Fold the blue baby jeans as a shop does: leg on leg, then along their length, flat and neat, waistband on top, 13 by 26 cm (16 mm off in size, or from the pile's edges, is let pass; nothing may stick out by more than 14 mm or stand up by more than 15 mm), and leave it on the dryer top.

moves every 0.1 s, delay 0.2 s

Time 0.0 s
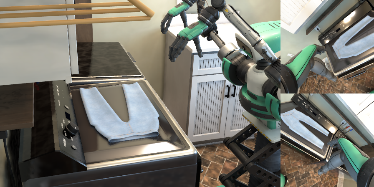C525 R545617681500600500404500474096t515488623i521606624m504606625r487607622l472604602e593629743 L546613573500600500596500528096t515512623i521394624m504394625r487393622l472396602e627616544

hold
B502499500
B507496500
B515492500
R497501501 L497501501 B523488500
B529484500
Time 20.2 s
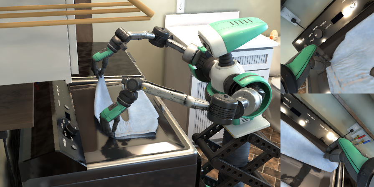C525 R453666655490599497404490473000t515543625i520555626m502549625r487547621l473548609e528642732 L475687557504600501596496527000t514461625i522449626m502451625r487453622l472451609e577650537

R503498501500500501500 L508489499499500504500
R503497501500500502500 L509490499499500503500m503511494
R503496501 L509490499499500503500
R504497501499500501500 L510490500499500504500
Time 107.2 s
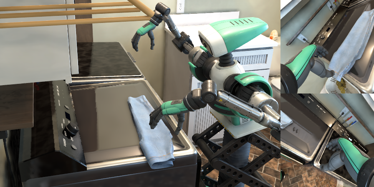C525 R507650709501600500404501473068t515505624i521588625m504588626r488589622l472590609e563659767 L527666530481598505593520468068t515494624i521412626m505411625r487411622l473411609e632662520

B514542499
B509528499
hold
hold
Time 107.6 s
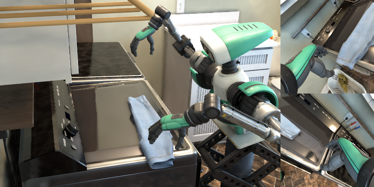C525 R506649686501600502404502473068t515505624i521588625m504588626r488589622l472590609e562659748 L525668507481598507593520469068t515494624i521412626m505411625r487411622l473411609e631662502

hold
hold
hold
hold
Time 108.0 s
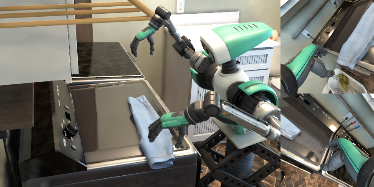C525 R506649689501600500404501473068t515505624i521588625m504588626r488589622l472590609e562659746 L526666510481598506593520468068t515494624i521412626m505411625r487411622l473411609e631662499

hold
hold
hold
hold
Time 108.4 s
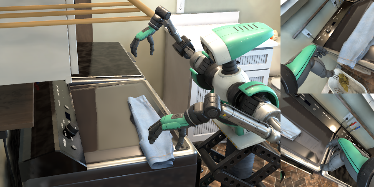C525 R506649687501600501404501473068t515505624i521588625m504588626r488589622l472590609e562659746 L526667508481598506593520468068t515494624i521412626m505411625r487411622l473411609e631662499

hold
Lt500501500i500498500
Lt500506500i501493500m500497500r500511498l500502500
Lt500512500i502491500m501490500r501533487l503523501
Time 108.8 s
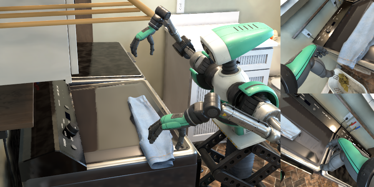C525 R506649687501600501404501473068t515505624i521588625m504588626r488589622l472590609e562659746 L526667508481598506593520468068t515494624i521412626m505411625r487411622l473411609e631662499

Lt500515499i502486499m501485500r502546463l506546484
Lt501512499i502492500m502486500r502535450l506545459
Li501493499r501515464l502523452
Lr501502485l499502469
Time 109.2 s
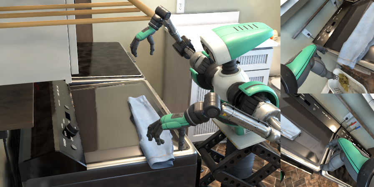C525 R506649687501600501404501473068t515505624i521588625m504588626r488589622l472590609e562659746 L526667508481598506593520468095t515509624i523398625m505399626r489454596l478450602e631662499

Ll500498491
Lr500500498l501500498
Lr500499496l501500497
Ll500500498
Lr500500498l500500498
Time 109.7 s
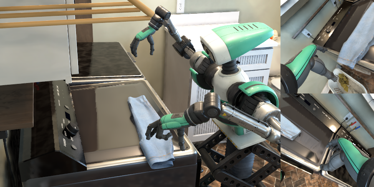C525 R506649687501600501404501473068t515505624i521588625m504588626r488589622l472590609e562659746 L526667508481598506593520468096t516512623i524396625m507393626r490460570l479461563e631662499

Lr500500499
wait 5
Le499503500
hold
hold
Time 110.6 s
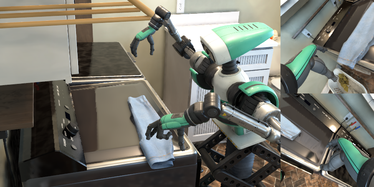C525 R506649687501600501404501473068t515505624i521588625m504588626r488589622l472590609e562659746 L526667508481598506593520468096t516512623i524396625m507393626r490460566l479461559e631662499

hold
Le502497500
Le501498500
Le501499500
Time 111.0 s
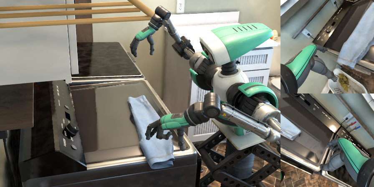C525 R506649687501600501404501473068t515505624i521588625m504588626r488589622l472590609e562659745 L525667508481598506593520468096t516512623i524396625m507393626r490460566l479461559e630663499

Le500501500
Le500500500
Lt499494502i500503501m500503500e500500500
L501501497502502502500t499488502i500508501m500509500e503501500
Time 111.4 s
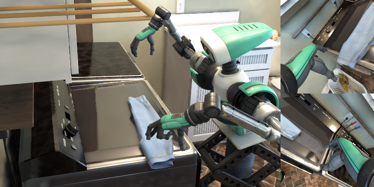C525 R506649688501600501404502473068t515505624i521588625m504588626r488589622l472590609e562659746 L526667508481598506593520468096t516512623i524396625m507393626r490460566l479461559e631662499

L502503494503504503500t500486501i500511500m500512500e505502501
L502505491505505504500t500490500m500511500e507502501
L502506490505506505500t500492499i500504498m500511500e506502501
L501507490506507506500t500497500i500506499m500510500e506502501
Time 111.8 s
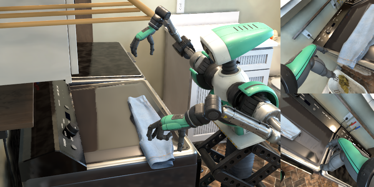C525 R506649688501600501404501473068t515505624i521588625m504588626r488589622l472590609e562659746 L526667507479597509591523466082t515501625i524404627m507402626r490460566l479461559e632663499

L502508490506507506500t500495500i500505500m500505500
L502509491507508506500i500505500m500504500
L502511491507509507500t500496500i500501500
L502511491508509507500t501486499i500507500m500507499r500500497l500499498
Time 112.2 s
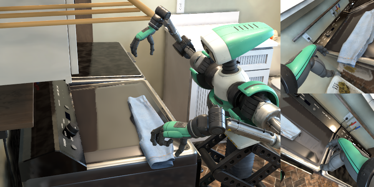C525 R506649687501600501404501473068t515505624i521588625m504588626r488589622l472590609e563658746 L526670504473595518586532460065t515494625i523412625m507414626r490460566l479461559e634663499

L502512492508509507500t500499500i500502500m500502500r500500499l500499500
L501513493508509507500t500503500m500499500l500500501
L501515494509510508500r500500501
L501514495509510508500r500500501
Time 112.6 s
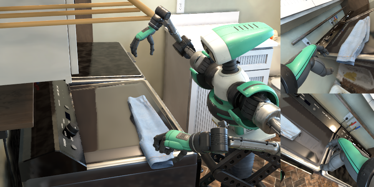C525 R506649687501600501404501473068t515505624i521588625m504588626r488589622l472590609e563658746 L527674501467589532577545454050t515484624i523417625m507419625r490460565l479460558e635664499

L500515496509510508500e489502498
L500515498508510508500e486506498
L500515498509511508500e483520498
Re502498500 L500515499509511508500e469576506
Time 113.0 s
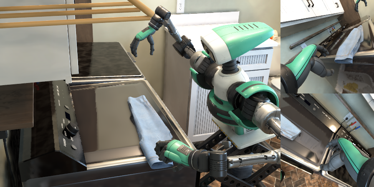C525 R506649687501600501404501473068t515505624i521588625m504588626r488589622l472590609e563658746 L527680499463580547564559451059t515490625i524416625m507416625r490460566l478461560e632665499

L501515500511512509500e435628530
L505523496515513512500e427637540
L515548480523509512500
L524559461529504511500
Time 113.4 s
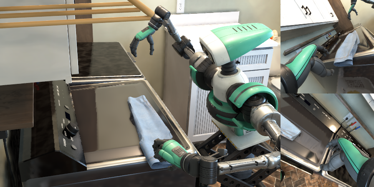C525 R506648687501600501404501473068t515505624i521588625m504588626r488589622l472590609e563658746 L523677505466578553551562441059t515491625i524416625m507416625r490460566l478461560e623667498

L530567453532502509500
L531567459531503507500
L523553477524506506500
L506523499513508507500
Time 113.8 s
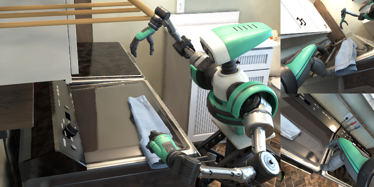C525 R506650688501600501404502473068t515505624i521588625m504588626r488589622l472590609e563658746 L520680508468568566533574441059t515491625i524416625m507416625r490460566l478461560e605692504

L497500507505508507500
L497503507505508506500
L498502505505507505500
L498502505505506505500e491494500
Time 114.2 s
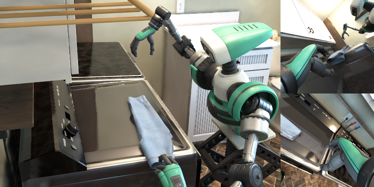C525 R506649687501600501404501473068t515505624i521588625m504588626r488589622l472590609e563658746 L526694504469546583521589459059t515491625i524416625m507416625r490460566l478461560e597705512

L498502504504505504500e496492497
Le499493496
hold
L500499500500500500500
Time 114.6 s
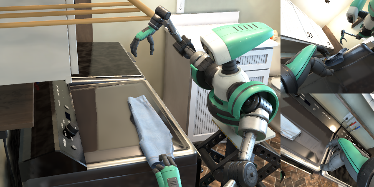C525 R506649687501600501404501473068t515505624i521588625m504588626r488589622l472590609e563658746 L525695506474538589510593464059t515491625i524416625m507416625r490460566l478461560e593702512

hold
hold
L500500501
L500500503
L500501505
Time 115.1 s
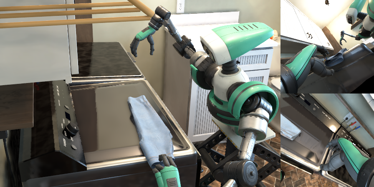C525 R506649687501600501404501473068t515505624i521588625m504588626r488589622l472590609e563658746 L525695506475538589510593464059t515491625i524416625m507416625r490460566l478461560e593702512

L501501506
L501502506
L500501506
L499501506
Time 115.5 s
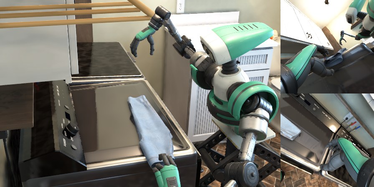C525 R506649687501600501404501473068t515505624i521588625m504588626r488589622l472590609e563658746 L525695508475538589510593464059t515491625i524416625m507416625r490460566l478461560e594703513

L499500506
L499500506
L500501506
L500500506
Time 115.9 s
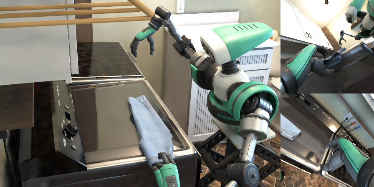C525 R506649687501600501404501473068t515505624i521588625m504588626r488589622l472590609e563658746 L525695511475538589510593464059t515491625i524416625m507416625r490460566l478461560e596705513

L499500506
L499500506
L499500506
L499500506
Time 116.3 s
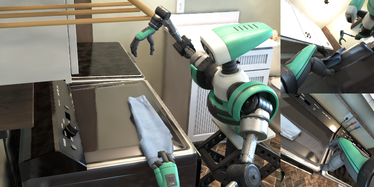C525 R506649687501600501404501473068t515505624i521588625m504588626r488589622l472590609e563658746 L524696513475538589510593464059t515491625i523416625m507416625r490460566l478461560e597707514

L499500507
L499500506
L499499506
L499499506
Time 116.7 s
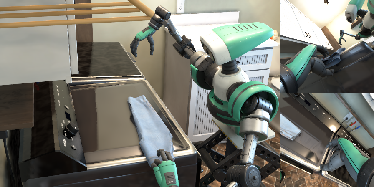C525 R506649687501600501404501473068t515505624i521588625m504588626r488589622l472590609e563658746 L524696516475538589510593464059t515491625i523416625m507416625r490460566l478461560e598709515

L499500506
L499500506
L499500506
L499499504
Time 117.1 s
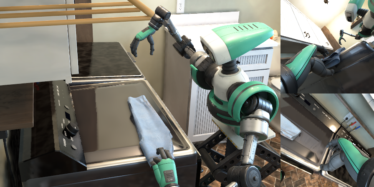C525 R506649687501600501404501473068t515505624i521588625m504588626r488589622l472590609e563658746 L523696518475538589510593464059t515491625i523416625m507416625r490460566l478461560e598710516

hold
hold
L500500500
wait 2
L500499500t500499500i500501500m500501500
L500498501t500495500i500505500m500505500
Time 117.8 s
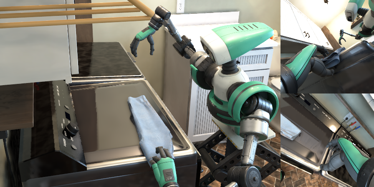C525 R506649687501600501404501473068t515505624i521588625m504588626r488589622l472590609e563658746 L523696519475538589510593464059t515491625i523416625m507416625r490460566l478461560e599710516

L500497501
L500497500t500496500i500505500m500505500
L500497500t500496500i500505500m500505500
L500497500t500496500i500505500m500505500
L500497501t500496500i500505500m500505500
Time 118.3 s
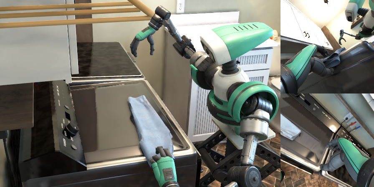C525 R506649687501600501404501473068t515505624i521588625m504588626r488589622l472590609e563658746 L523695520475538589510593464050t515486625i523421625m507421625r490460566l478461560e599710516

L500497501t500496500i500505500m500505500
L500497501t500496500i500505500m500505500
L500497500t500495500i500505500m500505500
L500497500t500495500i500505500m500505500
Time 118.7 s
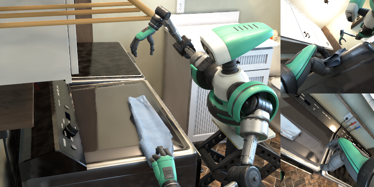C525 R506649687501600501404501473068t515505624i521588625m504588626r488589622l472590609e563658746 L523694520475538589510593464039t515482625i523427625m506427625r490460566l478461560e599710516

L500497501t500495500i500505500m500505500
L500497501t500495500i500505500m500505500
L500497501t500495500i500505500m500505500
L500497501t500494500i500505500m500505500
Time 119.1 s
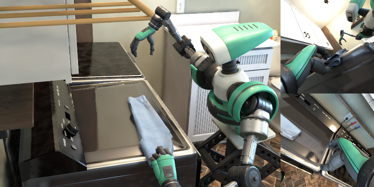C525 R506649687501600501404501473068t515505624i521588625m504588626r488589622l472590609e563658746 L522693520475538589510593464028t515476625i523433625m506434625r490460566l478461560e599710516

L500497501t500494500i500505500m500505500
L500498501t500494500i500505500m500505500
L500497501t500494500i500505500m500506500
L500497501t500494500i500505500m500506500
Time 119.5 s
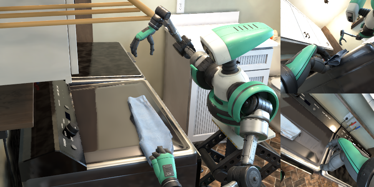C525 R506649687501600501404501473068t515505624i521588625m504588626r488589622l472590609e563658746 L522692520475538589510593464015t515470625i524440625m506440626r490460566l478461560e599710516

L500497501t499494500i500506500m500506500
Lt500493499i500506499m500507499
Lt500492499i500507499m500508499
Lt500496498i500507498
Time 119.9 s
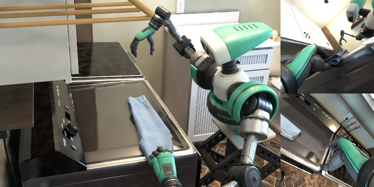C525 R506649687501600501404501473068t515505624i521588625m504588626r488589622l472590609e563658746 L522691521475538589510593464005t515465625i524445626m507445627r490460566l478461560e599710516

Lt500493498i499504499m499505498
Lt501478493i497509497m498511494r500500498l500500498
L500500501500501500500t503465486i495514494m497516490r500500497l501500497
Lt505458480i494519491m497520487r500500497
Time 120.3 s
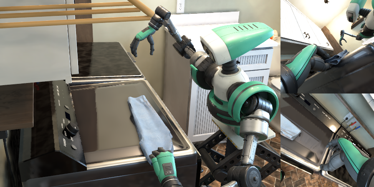C525 R506649687501600501404501473068t515505624i521588625m504588626r488589622l472590609e563658746 L522691521474538589510593464003t515467626i525449626m507448627r490460566l478461560e599710516

Lr500500497l501499497
Lr500500497
Lr500500497l500500498
Lt505459479r500500497l500500498
